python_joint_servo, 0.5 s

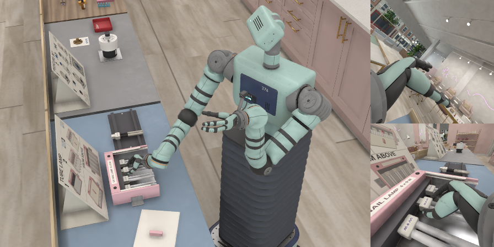R joints 31 15 -20 72 104 126 -72, 533 -340 36, 60 -36 -72, -52 -86 0, 16, tips 12 20 104, 13 59 105, 6 38 53. L joints 52 -5 8 125 22 -80 102, 525 112 566, 66 -74 12, -70 -67 -24, 81, tips 13 10 103, 18 -89 104, 3 -89 105. Torso joints 341. Base. Camera 1397 911 1514, -54 -55 -63, -70 71 -2
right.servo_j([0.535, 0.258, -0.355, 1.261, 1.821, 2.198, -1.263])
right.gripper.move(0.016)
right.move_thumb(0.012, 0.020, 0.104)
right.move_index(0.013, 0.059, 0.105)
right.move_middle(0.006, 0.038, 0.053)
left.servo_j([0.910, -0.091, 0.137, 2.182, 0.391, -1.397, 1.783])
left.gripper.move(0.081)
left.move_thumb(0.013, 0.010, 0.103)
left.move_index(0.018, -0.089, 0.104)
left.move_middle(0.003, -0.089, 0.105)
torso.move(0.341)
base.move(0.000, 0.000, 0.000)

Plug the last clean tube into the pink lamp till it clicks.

right.servo_j([0.543, 0.257, -0.352, 1.247, 1.829, 2.187, -1.256])
right.gripper.move(0.000)
right.move_thumb(0.016, 0.052, 0.091)
right.move_index(0.018, 0.028, 0.091)
right.move_middle(0.006, 0.038, 0.054)
